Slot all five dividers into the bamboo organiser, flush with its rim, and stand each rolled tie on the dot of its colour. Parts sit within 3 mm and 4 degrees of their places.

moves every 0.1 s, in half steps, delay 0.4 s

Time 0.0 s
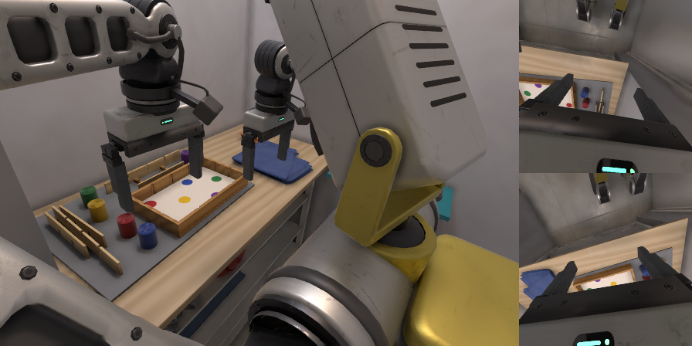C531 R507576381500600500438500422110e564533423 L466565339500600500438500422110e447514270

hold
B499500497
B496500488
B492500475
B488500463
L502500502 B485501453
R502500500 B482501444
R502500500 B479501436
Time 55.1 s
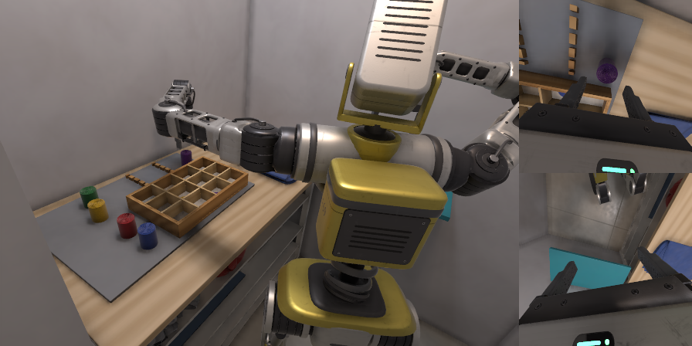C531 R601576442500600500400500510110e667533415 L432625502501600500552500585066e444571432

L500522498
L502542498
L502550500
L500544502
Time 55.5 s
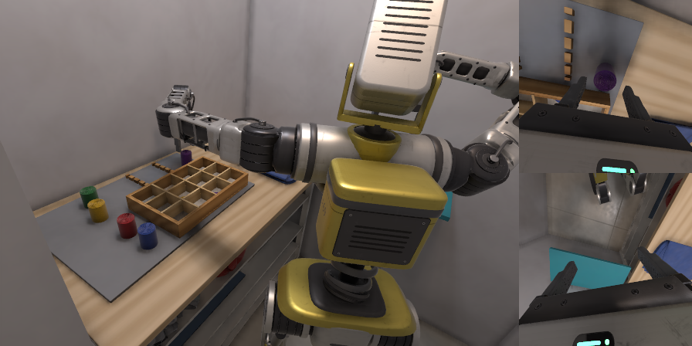C531 R601576441500600500400500510110e667533415 L432628503500600500552500585066e444571432

L500528500
hold
hold
L500498500500500500471
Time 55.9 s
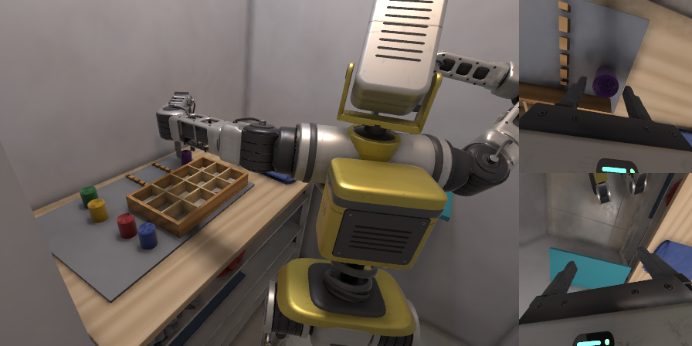C531 R601576441500600500400500510110e667533415 L432636503500600500552500585066e445575432

hold
hold
hold
hold
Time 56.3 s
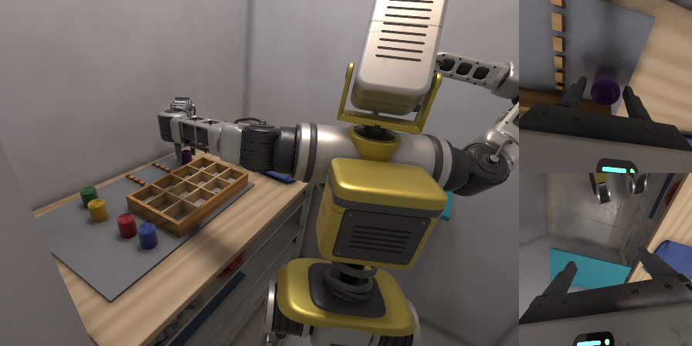C531 R601576441500600500400500510110e667533415 L432638502500600500552500585066e445575432

L500500500500500500492
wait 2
L500474500
L500444500
L502414498
L508400490
L527426463
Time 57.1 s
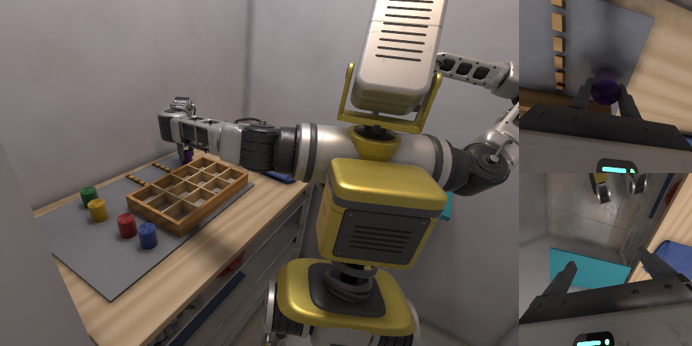C531 R601576441500600500400500510110e667533415 L432638502500600500552500585044e444575432

L545466435500500500500
L559490415
L569498403
L575500395
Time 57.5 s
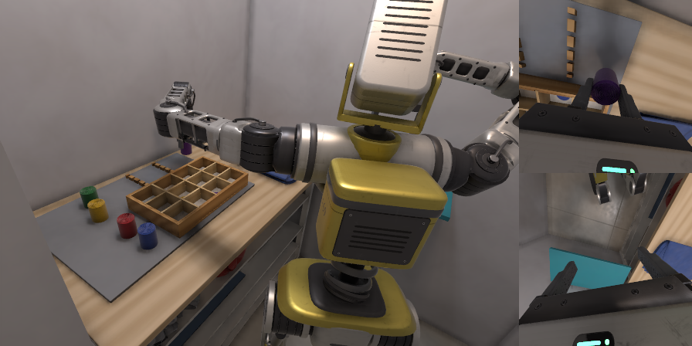C531 R601576442500600500400500510110e667533415 L433619501500600501552500585044e440569427

L577502395
L575502395
L575502395
L572506400
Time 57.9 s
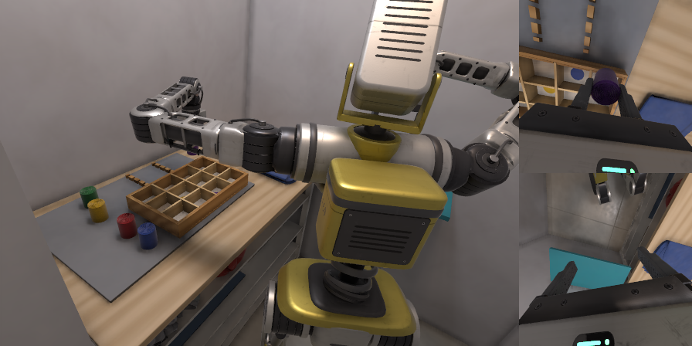C531 R601576441500600500400500510110e667533415 L446617482499600501552500585044e432568408

L565512412
L545520437
L522532469
L506532490
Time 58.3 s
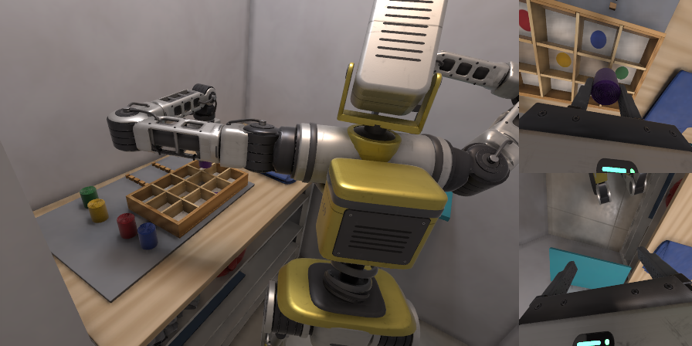C531 R601576441500600500400500510110e667533415 L462617459499600501552499585044e429565393

hold
hold
hold
L502518500
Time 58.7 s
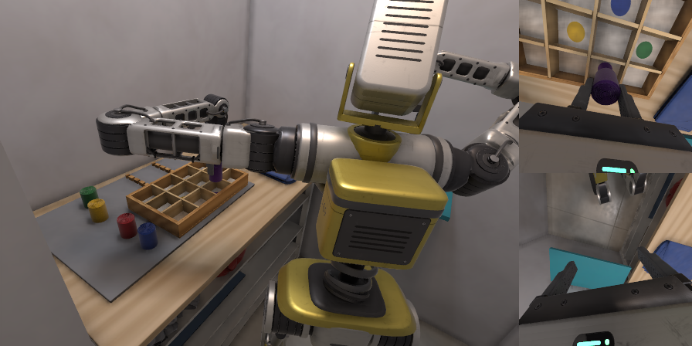C531 R601576441500600500400500510110e667533415 L470622448500600501552500585044e428564389

L502536498500500498500
L502548498
L500552500
L500546500
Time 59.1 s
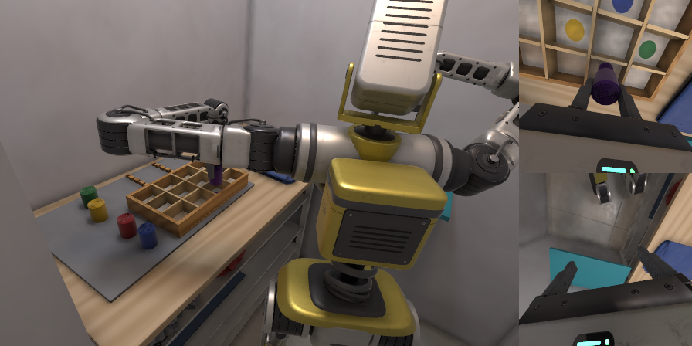C531 R601576441500600500400500510110e667533415 L470623448500600501552500585044e428564389

L500534500500500500510
L500518500500500500508
hold
hold
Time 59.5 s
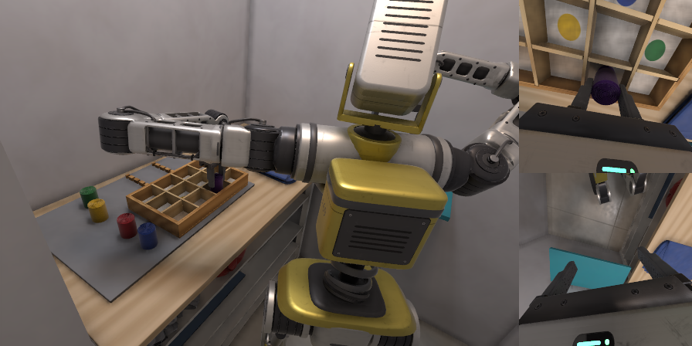C531 R601576441500600500400500510110e667533415 L470634448501600500552500585044e428565391

hold
hold
L500474500
L496446499500502500515
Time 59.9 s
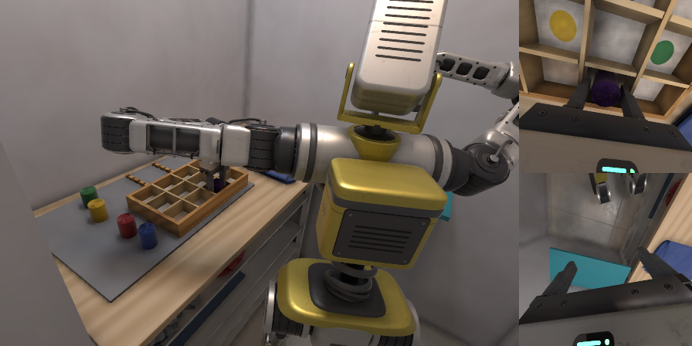C531 R601576441500600500400500510110e667533415 L470637448501600500552500585052e428565391

L475430489500510500500e498494462
L450430476500522500500e500496436
L418456463500538500500
L394484454500550500500
L382498450500554500500
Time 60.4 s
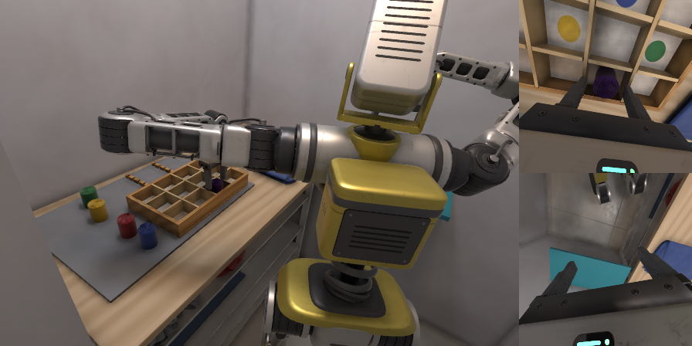C531 R601576442500600500400500510110e667533415 L468627447501600500555500584067e428564387

L380500449500554500500
L380500449500554502500e521496438
L382498448500554502500e518502453
L382498450500556502500e515502464
